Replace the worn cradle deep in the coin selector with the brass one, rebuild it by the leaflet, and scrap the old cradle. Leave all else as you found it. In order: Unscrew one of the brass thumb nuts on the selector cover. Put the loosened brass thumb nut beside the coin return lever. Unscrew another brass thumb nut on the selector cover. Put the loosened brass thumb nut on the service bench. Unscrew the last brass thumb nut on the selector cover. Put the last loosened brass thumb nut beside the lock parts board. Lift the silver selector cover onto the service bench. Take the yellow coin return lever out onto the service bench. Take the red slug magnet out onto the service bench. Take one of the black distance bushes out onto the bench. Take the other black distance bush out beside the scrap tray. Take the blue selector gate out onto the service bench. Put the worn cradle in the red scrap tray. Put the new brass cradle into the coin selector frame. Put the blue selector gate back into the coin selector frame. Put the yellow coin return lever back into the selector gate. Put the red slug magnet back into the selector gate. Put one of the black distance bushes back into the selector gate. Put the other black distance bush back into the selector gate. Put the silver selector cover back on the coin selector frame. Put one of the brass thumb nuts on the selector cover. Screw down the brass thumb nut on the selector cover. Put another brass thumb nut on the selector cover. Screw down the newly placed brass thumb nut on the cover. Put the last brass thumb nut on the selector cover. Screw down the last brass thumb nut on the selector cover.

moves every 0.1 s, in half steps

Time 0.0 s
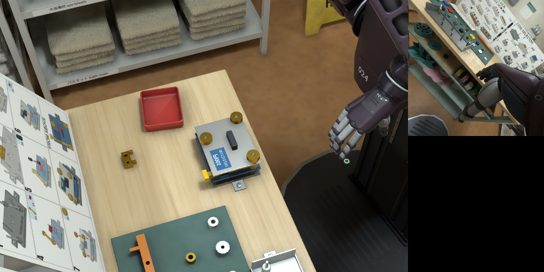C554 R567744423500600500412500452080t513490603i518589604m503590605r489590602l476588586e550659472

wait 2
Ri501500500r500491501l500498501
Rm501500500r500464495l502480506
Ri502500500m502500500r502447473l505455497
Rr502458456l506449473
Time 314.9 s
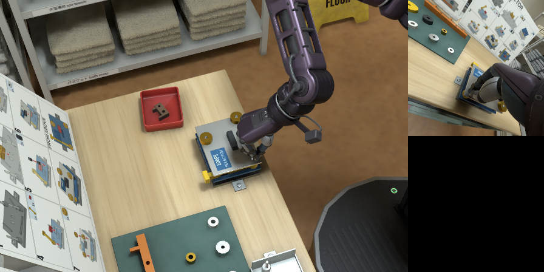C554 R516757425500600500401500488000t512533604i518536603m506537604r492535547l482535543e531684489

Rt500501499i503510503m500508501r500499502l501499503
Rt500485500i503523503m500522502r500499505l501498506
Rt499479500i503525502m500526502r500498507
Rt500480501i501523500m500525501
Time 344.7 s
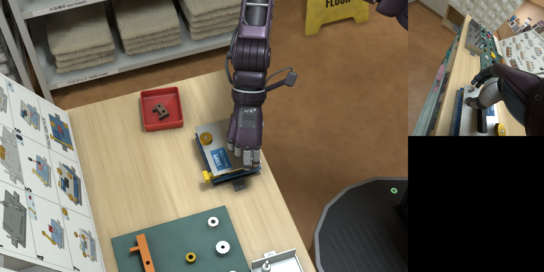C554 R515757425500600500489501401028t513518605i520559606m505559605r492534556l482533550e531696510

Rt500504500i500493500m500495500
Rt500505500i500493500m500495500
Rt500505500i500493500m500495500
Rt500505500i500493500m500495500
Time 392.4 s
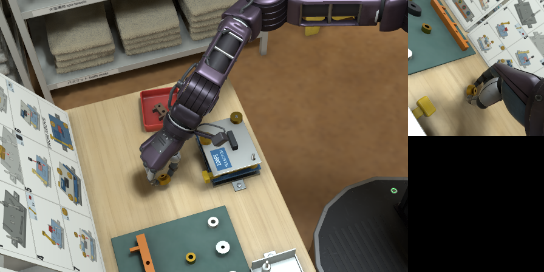C554 R471765418501600498420499441011t512523604i512556605m505537556r492535550l482534545e524720491

R496502510449504461500t500507499i501493498m500501499r500501499l500500499
R496502507447504463500t500505499i501494499r500501498
R497502506447502463500t501504499i501496499r500500499
R496504507447502463500m500500501
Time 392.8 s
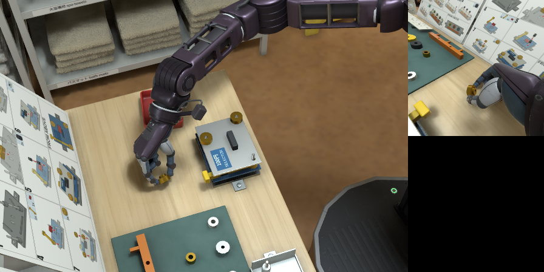C554 R471765419526589463418499443011t512523604i513556605m505537555r492535549l482534544e526728496

R497504506450502463500r500500501
R499508504457504470500l500500501e508538494
R500510503469502477500
R503512500482502487500
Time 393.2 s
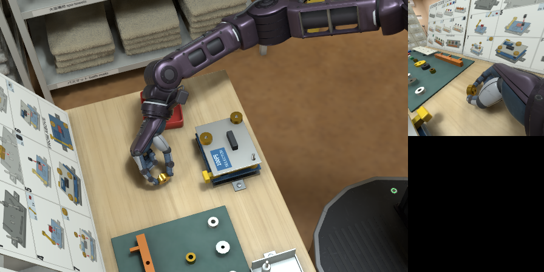C554 R471766420542567439417500444011t513523604i513556605m505537556r492535550l482534545e528736495

R504512498
hold
hold
hold
hold
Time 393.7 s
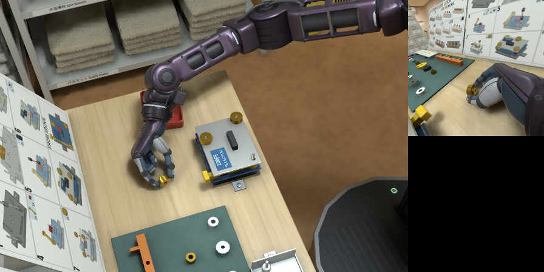C554 R471768419543564437417501444011t513523604i513556605m505537556r492535550l482534545e528738495

hold
Rt500503499i500497499
Rt500501500i500499500
R501500499t500499500i500501500
Rt500497500i500503500
Rt500494500i500505500
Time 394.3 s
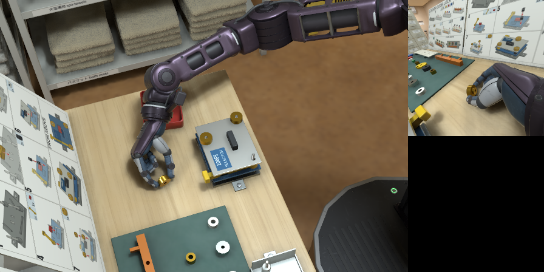C554 R471768419543564437417501444014t513521604i513558605m505537556r492535550l482534545e528738495

Rt500494500i500505500m500499503r500500502l500500501
Rm500500504l500500502
Ri500502500m500500505
Rr500500502
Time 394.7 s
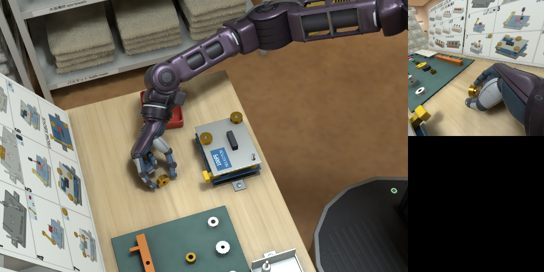C554 R471768419543564437417501444021t512516604i513563605m505537560r492535552l481534547e528738494

Rm500500502l500500501
R503498500503500503500m500500501l500500501
R504496498509498508500r500498503l501499502
R504494496518498513500l501499502
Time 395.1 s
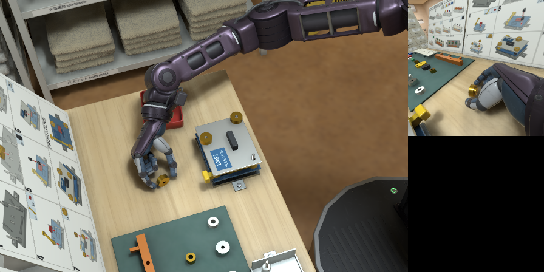C554 R471768419542567438417500444022t512516604i513563605m505537562r492535554l482534548e528737495

R504494496525498517500r500500501l500500501
R505494494529500521500r500500501l500500501
R505494494532498524500
R505494494532498524500
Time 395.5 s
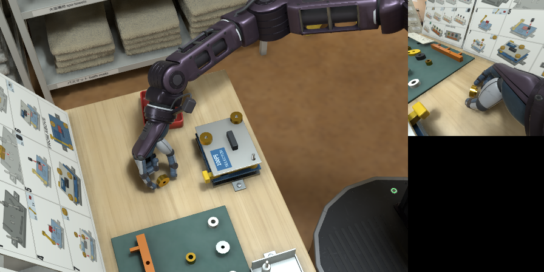C554 R471768419532582453418500443022t512515604i513563605m505537562r492534556l482533550e527732496

R505494494534498522500
R507494493532498521500
R507494493532498524500r500500499
R507496493532498524500e492466485
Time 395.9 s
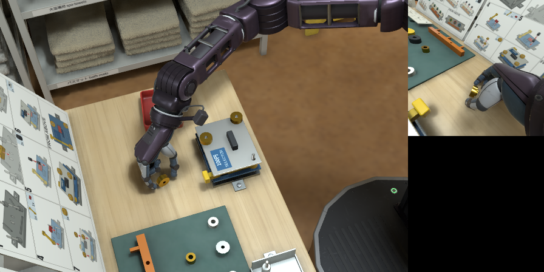C554 R471768419519594473418500442022t512515604i513563605m505537562r492534556l482533550e526726495

R507496493532498524500e494466483
R507496493534498522500e495470479
R507498493532500521500e496474478
R505498494531500523500
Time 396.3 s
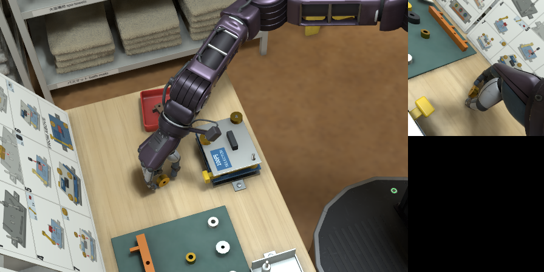C554 R472767418504600495419501442022t512515604i513563605m505537562r492534555l482533550e524720491

R507500493532500524500
R505500494532500524500
R507500493532500524500
R505500494532500524500
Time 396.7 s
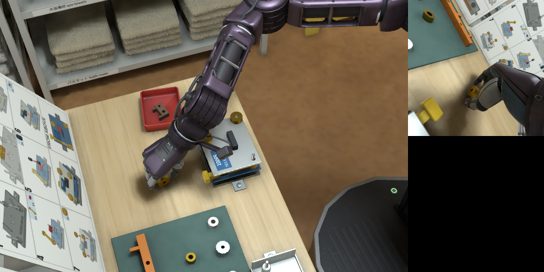C554 R472768418488598517419500442022t512515604i513563605m505537562r492534555l482533550e524716485

R505502494532500524500
R505502494532500524500
R505502494532500524500
R505502494531500523500e504490457
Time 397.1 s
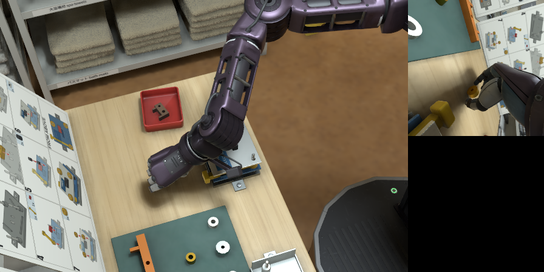C554 R472768418473589537419500442022t512515604i513563605m505537562r492534555l482533550e524715478

R505502494529500521500e505482456
R505500494526500519500e506476454
R504500496518500513500e505480464
R504500498512500508500
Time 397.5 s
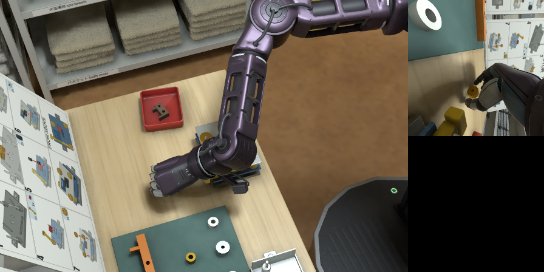C554 R472768417463577552419500442022t512515604i513563605m505537562r492534555l482533550e525711470

hold
hold
hold
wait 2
R500500500
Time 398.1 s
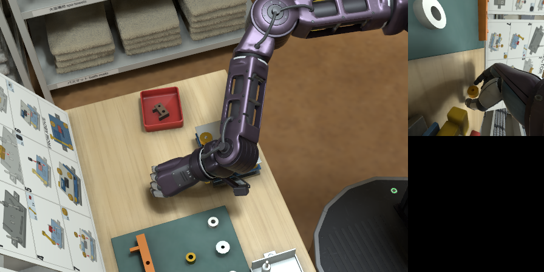C554 R472768418462575554419500442022t512515604i513563605m505537562r492534555l482533550e525711469

hold
R501500501
hold
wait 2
R501498499t500504500i500496500
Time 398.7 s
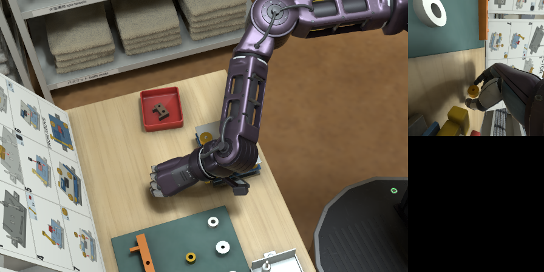C554 R472768418462575554419500442022t512515604i513563605m505537562r492534555l482533550e525711469

hold
Ri500496500
Rt500503500i500496500
Rt500503500i500496500
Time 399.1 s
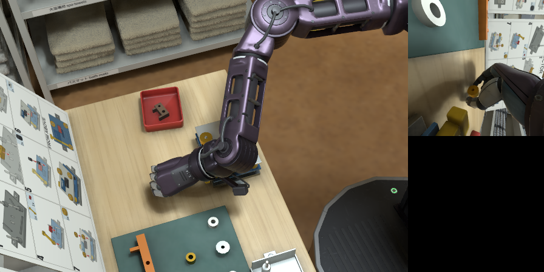C554 R472768418462575554419500442016t513519604i513559605m505537562r492534555l482533550e525711469

Ri500496500
Rt500503500i500495500
Rt500503500i500499500
Rt500501500i500498499
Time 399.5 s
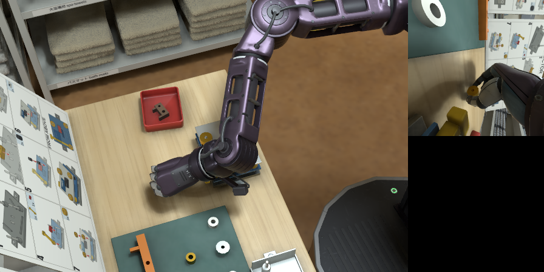C554 R472768418462575554419500442012t513522604i513556606m505537562r492534555l482533550e525711469

Rt500505499i500494498r500500499l500500499
Rt501509498i501489497m500500497r500500497l500500498
Rt501511497i502489497l501500498
Rt501512497i502489497l501500498
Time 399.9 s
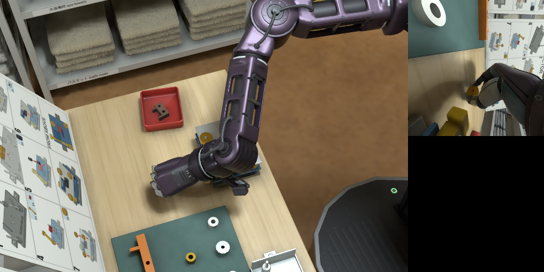C554 R472768418462575554419500442011t513522604i513554605m505537559r492534553l482533548e525711469

Rm500500497r500500498l501500498
R503494500499500499500r500500498l500500498
R501484501496500496500m500500497r500500498l500500498
R500480503485500489500
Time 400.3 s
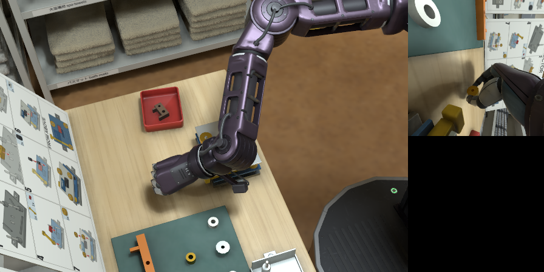C554 R472767418463577552419501442011t513522604i513554605m506537556r492533550l482533546e525710470

R499484504471500479500m500500498r500500498l500500498
R497490506457500470500e494498560
R497494506450500466500m500500498r500501498l500501498e495506563
R497494506449502464500
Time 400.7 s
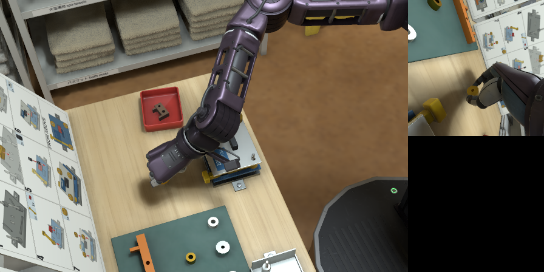C554 R472766418481594527419500442011t513522604i513554605m506537554r492534548l482534544e524710480

R496496507449502464500
R496496507449500464500
R496498507449500464500m500501499r499501499l500501499
R496498507449500464500
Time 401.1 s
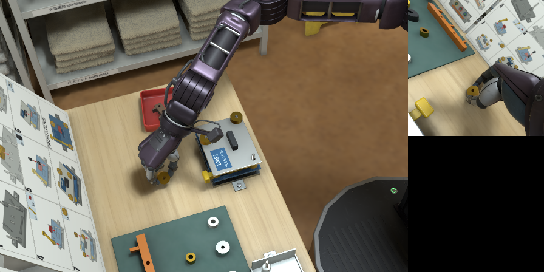C554 R471765419506600492418500442011t513522604i513554605m506538553r492535547l482535543e524715491

R496500507450500463500
R496500507450500463500
R496502507449502464500
R496502507450502466500
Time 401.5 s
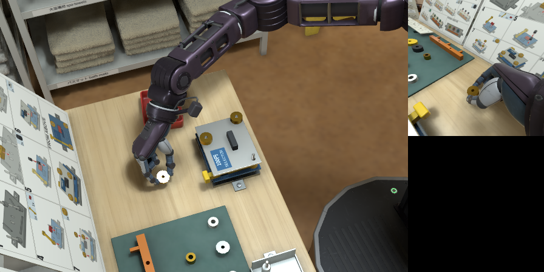C554 R471765419529586459418500442011t513522604i513554605m506538553r491535547l482535543e526725496

R497504506453500465500
R500506503460500472500
R501512501472500480500
R503514500484500488500
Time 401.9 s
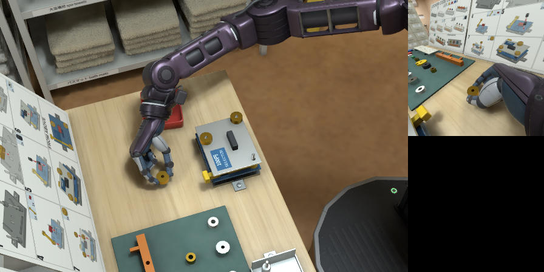C554 R471767419543568440418500442011t513522604i513554605m506538553r491535547l482535543e527734495

R503512500
R503510500
R504504498500500500500
R503500497
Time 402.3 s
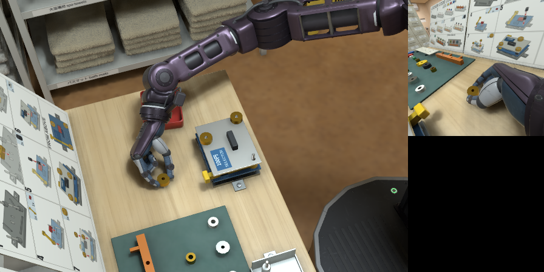C554 R471768419544566439418501442011t513522604i513554605m506538553r491535547l482535543e528736494

hold
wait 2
Rt501506499i501495499
Rt501500500i500499500
Rt500498500i500502500
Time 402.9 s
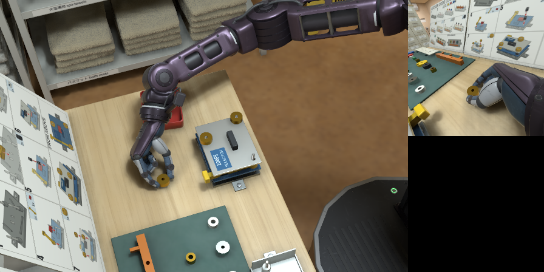C554 R471768419544566439418501442013t513521604i513555605m506538553r491535547l482535543e528736493

Rt500496500i500504500
Rt500491500i500509500m500499502r500500501l500500501
Rt500493500i500509500m500500505r500499505l501497503
Rm500500505r500499504l500499503
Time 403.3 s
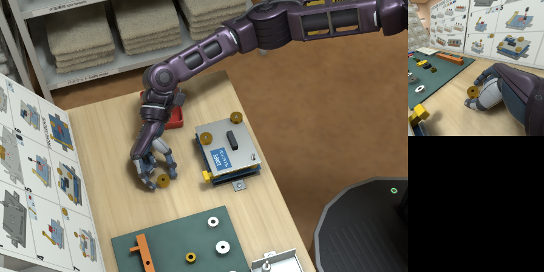C554 R471768419544566439418501442024t513514604i513564605m506537556r491534550l482534545e528736493

Rm500500505l500499505
Rm500499504r500500502
Rm500499504l501499503
R503486500r500500502l501499502
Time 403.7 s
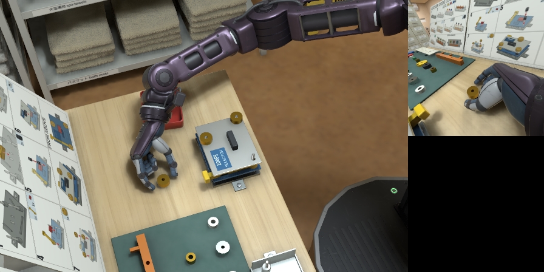C554 R471768419544566439418501442025t513513604i513566605m506537561r491534553l482533549e528736493

R503462500r500500502e495476512
R503450500l500500501
R503458500r500500502
R504476498
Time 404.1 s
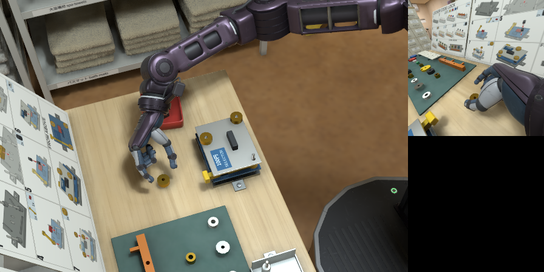C554 R471760419544566439418501442025t513513604i513566605m506536562r492534555l482533550e527732495

R501488499
hold
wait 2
Rt500499500i500501500m500500501
Rt500495501i501507501m499501510
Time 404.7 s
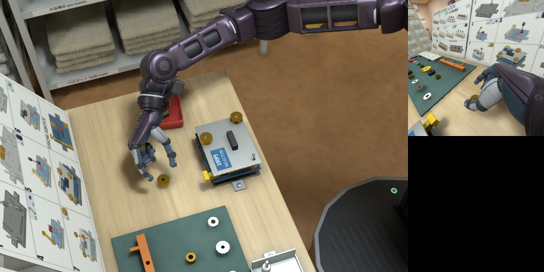C554 R471760419544566439418501442026t513512604i513566605m505536563r492534555l482533550e527731495

Rt500486501i503515501m498511528
Rt500481499i505520499m499535539
Rt500483498i506516498m500547530
Rt500489498m502542514
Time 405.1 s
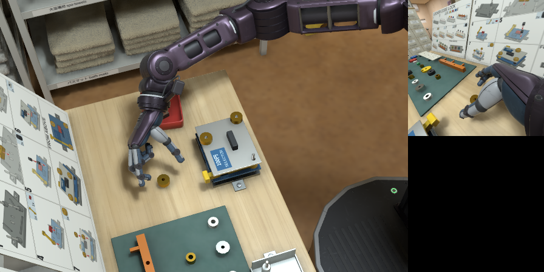C554 R471760419544566439418501442076t513493604i519588605m504575605r492534555l482533550e527731495

hold
hold
hold
R503488497509496511500t500512501i500488501m500489499
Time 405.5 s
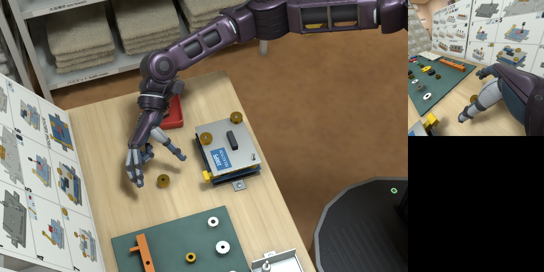C554 R471760419544566439418501442080t512490603i520589604m506589606r492534555l482533550e527731495

R504480496519492520500
R505478494530486530500t500514501i500488500m500489500
R505488494537484534500t500512500i500489500m500488500
R505492491539482538500t500512500i500488500m500488500
